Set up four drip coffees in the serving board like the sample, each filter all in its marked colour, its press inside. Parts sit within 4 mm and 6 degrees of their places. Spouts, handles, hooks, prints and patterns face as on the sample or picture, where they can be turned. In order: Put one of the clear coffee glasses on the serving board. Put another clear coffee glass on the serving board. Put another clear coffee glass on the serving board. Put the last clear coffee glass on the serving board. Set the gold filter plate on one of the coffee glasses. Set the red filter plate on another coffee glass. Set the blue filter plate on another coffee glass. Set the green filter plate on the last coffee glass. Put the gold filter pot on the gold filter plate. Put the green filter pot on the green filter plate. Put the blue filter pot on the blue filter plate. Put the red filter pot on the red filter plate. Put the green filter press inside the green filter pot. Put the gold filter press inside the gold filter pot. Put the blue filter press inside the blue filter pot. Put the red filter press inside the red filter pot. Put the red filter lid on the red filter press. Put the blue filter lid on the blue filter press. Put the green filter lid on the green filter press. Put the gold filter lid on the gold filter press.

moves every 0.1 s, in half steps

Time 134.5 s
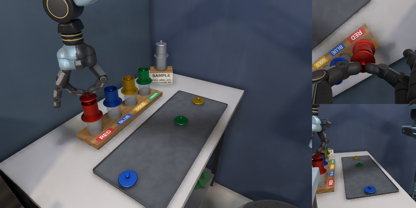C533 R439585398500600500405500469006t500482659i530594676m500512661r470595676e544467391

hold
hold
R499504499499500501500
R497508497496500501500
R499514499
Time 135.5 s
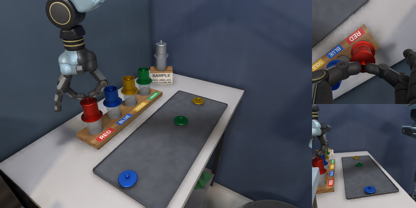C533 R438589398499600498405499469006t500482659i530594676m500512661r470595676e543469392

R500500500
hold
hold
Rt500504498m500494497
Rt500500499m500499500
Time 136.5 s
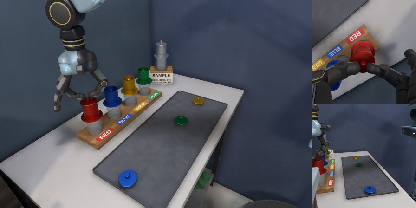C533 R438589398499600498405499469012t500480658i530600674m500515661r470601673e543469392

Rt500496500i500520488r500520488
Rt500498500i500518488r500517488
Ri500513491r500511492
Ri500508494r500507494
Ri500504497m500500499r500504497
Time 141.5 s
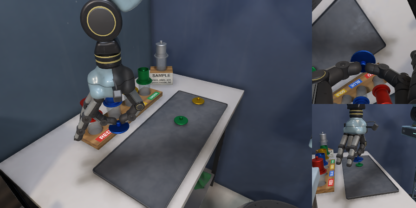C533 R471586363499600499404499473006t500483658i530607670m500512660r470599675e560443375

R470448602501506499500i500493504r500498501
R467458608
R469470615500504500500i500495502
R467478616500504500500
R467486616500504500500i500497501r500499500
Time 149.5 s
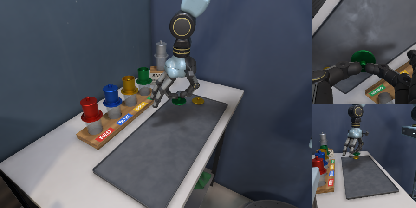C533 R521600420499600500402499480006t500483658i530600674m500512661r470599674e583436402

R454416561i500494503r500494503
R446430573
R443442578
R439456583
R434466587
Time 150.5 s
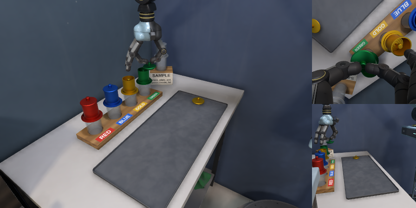C533 R490581460500600499402500481006t500483658i530596676m500512661r470595676e579448417

R453508566
R468514544
R480518526
R493514510
hold
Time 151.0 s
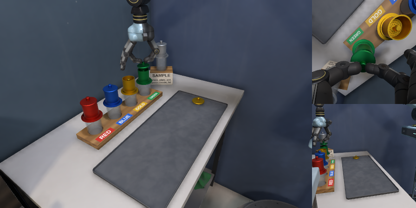C533 R484585469500600499402500481006t500483658i530596676m500512661r470595676e573457423

hold
hold
hold
R497504500501500501500
R497508500
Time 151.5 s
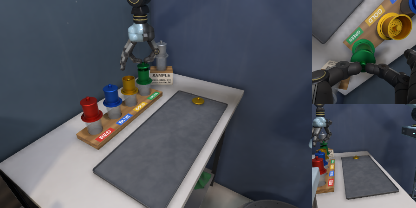C533 R484585469499600500402499480006t500483658i530596676m500512661r470595676e573457423

R497516500
R500518500
R500518500
R501512499
R500506500
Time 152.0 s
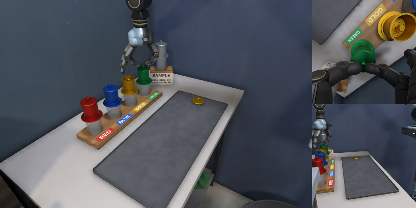C533 R484589469499600500402499480006t500483658i530596676m500512661r470595676e572459423

hold
hold
hold
Rt500504498m500495497
Rt500499500m500499500
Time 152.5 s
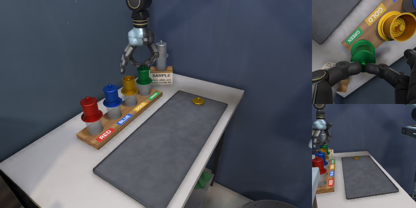C533 R484589469499600500402499480006t500483658i530596676m500512661r470595676e572459424

Rm500501500
Rt500499500
Rt500498500i500502499m500502500r500502499
Rt500496500i500515492m500506500r500516492
Rt500494500i500520489m500508500r500519489
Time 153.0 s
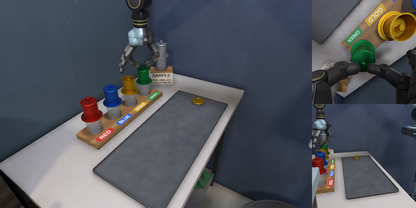C533 R484589469499600500402499480013t500480658i530604672m500516661r470604672e572459424

Rt500496500i500519488r500516490
Ri500513490r500512491
Rt500500499i500509492r500511491
Ri500507494r500509493
hold
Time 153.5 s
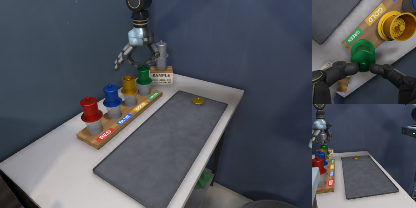C533 R484589469499600500402499480020t500477657i530624658m500521661r470623658e572459424

R504490499
R508470497r500501499
R531460491
R566468484
R597486478
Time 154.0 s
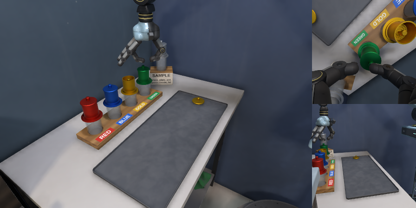C533 R492583466499600500402499480020t500477657i530625657m500521661r470625657e577452421

R613498473
R617506469
R617512469
R619520471e561458489
R616530471
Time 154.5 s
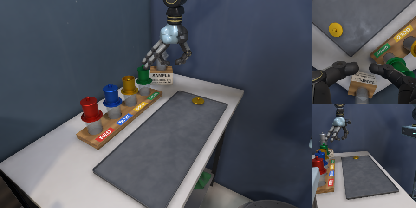C533 R521586459498600501402499481020t500477657i530625657m500521661r470625657e594438416

R610540473
R603552472
R595568475
R583584478
R565594485499500499500
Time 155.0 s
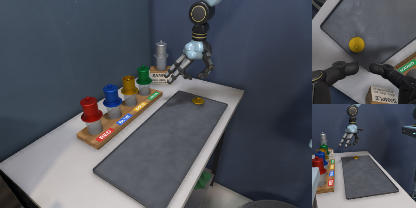C533 R545602453499600500402499481020t500477657i530625657m500521661r470625657e601436418

R545598488
R525588494
R513572496
R504546499
R501520499
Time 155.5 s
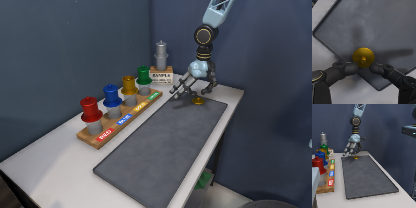C533 R550620452499600499402499481020t500477657i530625657m500521661r470625657e593445426

hold
hold
hold
R500514500t500501500m500497499
R500526500t500505500m500494499
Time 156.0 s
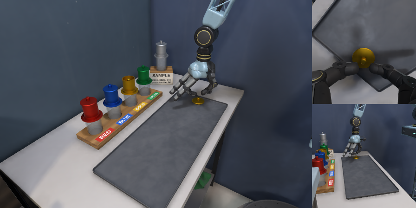C533 R550621452499600500402499481018t500478657i530625657m500520660r470625657e592446426

R500528500
R499520501m500495500
R500510500t500503500m500495500
Rt500503500m500495500
Rt500504500m500495500
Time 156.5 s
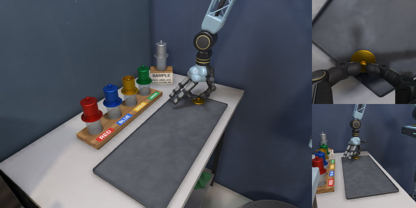C533 R550625452499600500402499481006t500482658i530625657m500512660r470625657e590449428

Rt500500499m500499500
Rt500502498i500497503m500495497r500496503
Rt500504497i500493506m500492495r500493506
Rt500505497i500493506m500491495r500493506
R500496500t500507497i500492506m500490495r500492506
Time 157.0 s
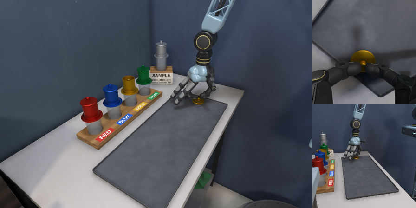C533 R550625452499600500402499481006t500482658i530618662m500512660r470618662e590449428

R500480500i500492506r500492506
R499458499i500492506r500492506
R493432499i500492505r500492505
R482412499i500492505r500492505
R465402499i500492505r500492505
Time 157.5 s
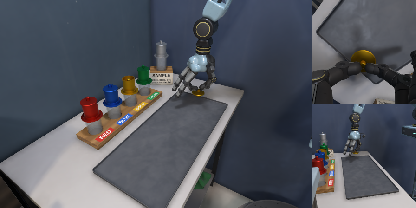C533 R549613452499600500402499481006t500482658i530607670m500512660r470607670e596441423

R450402496499500499500i500492504r500492505
R433410494
R419422494
R407436492i500495502r500499500
R401446492
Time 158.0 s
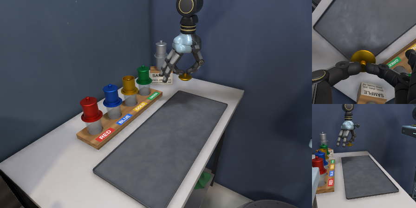C533 R529590450500600499402500481006t500482658i530597675m500512660r470598675e597434414

R395456493
R392464493r500498501
R388474491
R387480490
R387486490
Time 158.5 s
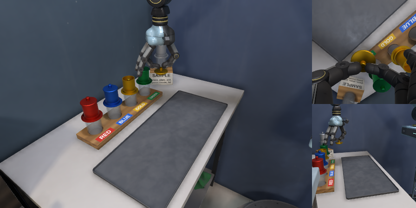C533 R504583448500600499402500481006t500482658i530595676m500512660r470597676e586440412

R388488491
R387494493
R390498493
R401504492
R418508492
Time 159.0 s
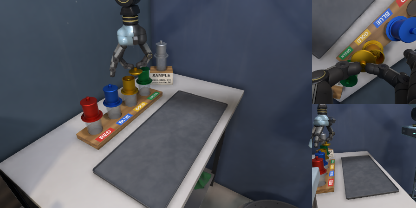C533 R475582446501600499402500481006t500482658i530595676m500512660r470597676e570452413

R443514495
R467516499
R487514499
hold
hold
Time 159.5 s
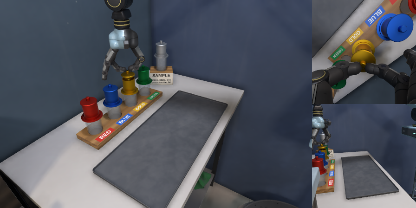C533 R469585445500600499402500481006t500482658i530595676m500512660r470597676e563458413

hold
R500504503501500499500
R499508501503500497500
R497514500503500497500
R500518500
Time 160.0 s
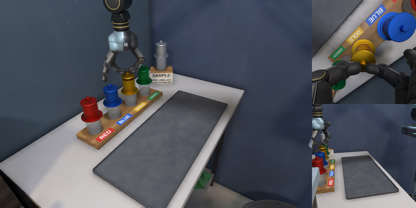C533 R468587445501600501402502481006t500482658i530595676m500512660r470597676e562459412

R501516501
R500512500
R499506499
hold
hold
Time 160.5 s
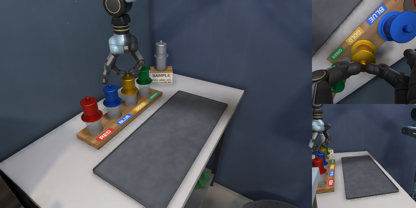C533 R468589445501600501402502481006t500483658i530595676m500512660r470597676e561460413

Rt500505497m500493496r500499500
R500502500t500502499m500497499r500499500
Rt500499500m500501500r500501500
Rr500501500
Rt500498500
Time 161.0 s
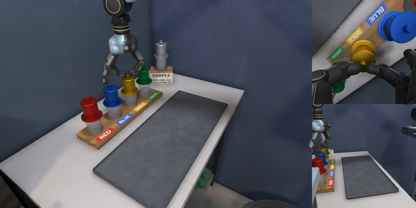C533 R468589445501600501402502481007t500482658i530595676m500512660r470597676e561460413

Rm500502500
Rt500496500m500504500
R500496500t500494500i500510495m500508500r500509495
R500480500t500491500i500519489m500510500r500516491
R503458500t500490500i500520488m500511500r500520487
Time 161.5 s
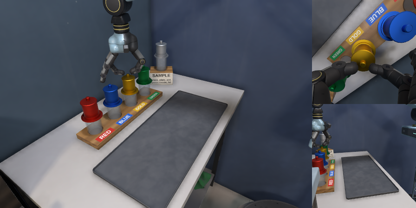C533 R468587445501600501402502481024t500474658i530608669m500522660r470609670e561460412

R511434494t500489501i500518488m500511500r500517488
R525420486t500490500i500511492m500510500r500512490
R549428467499500501500t500494500i500507494
R572446453t500497499i500504496r500504496
R584470448497500503500
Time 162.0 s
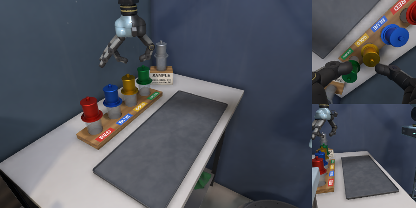C533 R477572440500600501402500481045t500465658i530623658m500533660r470623658e572446407

R580484450
R563496458
R546500470
R525500483
hold
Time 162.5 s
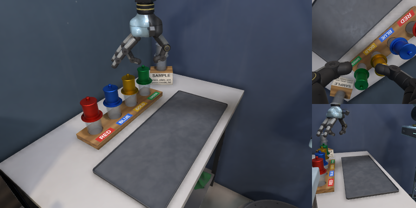C533 R492570430499600500402499481045t500464657i530624657m500533660r470624657e583435401

R500500500
hold
hold
hold
hold
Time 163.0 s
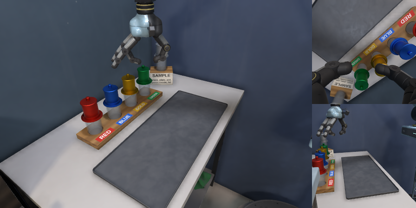C533 R491570430499600500402499481045t500464657i530624657m500533660r470624657e583435401

hold
hold
hold
hold
hold
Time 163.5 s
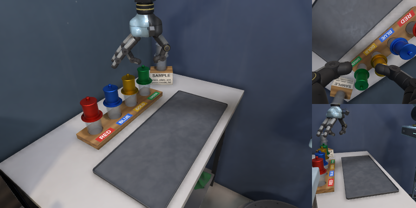C533 R491570430499600500402499481045t500464657i530624657m500533660r470624657e583435401

hold
hold
hold
hold
hold
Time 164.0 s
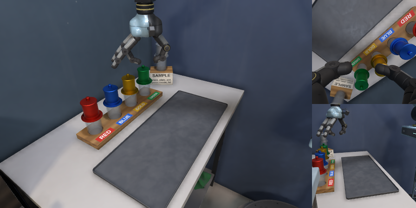C533 R491570430499600500402499481045t500464657i530624657m500533660r470624657e583435401

done
